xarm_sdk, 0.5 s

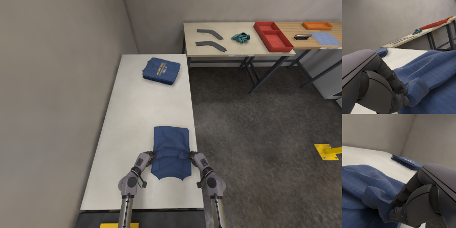R 312 -125 70, 31 41 -86, 88 22 42, 0, tips 15 38 125, 21 53 126, 5 54 127, -11 47 121, -28 48 110. L 314 116 70, 31 -41 -86, -88 21 -42, 0, tips 15 -37 124, 21 -51 126, 5 -50 125, -11 -47 121, -28 -48 109. Base. Head 0 63. Camera 223 0 885, 45 0 -89, 0 -100 0
right.set_servo_cartesian([312.3, -124.7, 69.8, 153.8, -17.4, 112.1])
right.set_gripper_position(4)
right.move_thumb(15.1, 38.2, 125.1)
right.move_index(20.9, 52.9, 126.4)
right.move_middle(5.0, 54.5, 127.0)
right.move_ring(-10.7, 46.7, 121.4)
right.move_little(-28.3, 48.2, 109.6)
left.set_servo_cartesian([313.7, 116.2, 69.6, -153.8, -17.4, -112.0])
left.set_gripper_position(0)
left.move_thumb(15.3, -36.8, 124.5)
left.move_index(20.7, -50.9, 125.8)
left.move_middle(5.0, -49.8, 125.2)
left.move_ring(-10.7, -46.7, 121.3)
left.move_little(-28.3, -47.9, 109.2)
base.move(0.0, 0.0, 0.0)
head.move(0.1, 63.1)

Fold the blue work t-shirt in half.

right.set_servo_cartesian([306.9, -124.5, 66.6, 154.3, -17.6, 112.0])
right.set_gripper_position(0)
right.move_thumb(22.1, 82.9, 98.5)
right.move_index(18.8, 25.0, 112.1)
right.move_middle(5.0, 38.6, 118.2)
right.move_ring(-10.8, 47.3, 121.2)
right.move_little(-28.7, 49.0, 109.6)
left.set_servo_cartesian([306.0, 117.4, 66.3, -154.3, -17.6, -111.9])
left.move_thumb(21.2, -79.6, 100.5)
left.move_index(18.7, -24.4, 111.6)
left.move_middle(5.0, -37.9, 118.2)
left.move_ring(-11.2, -46.5, 121.3)
head.move(0.0, 63.1)
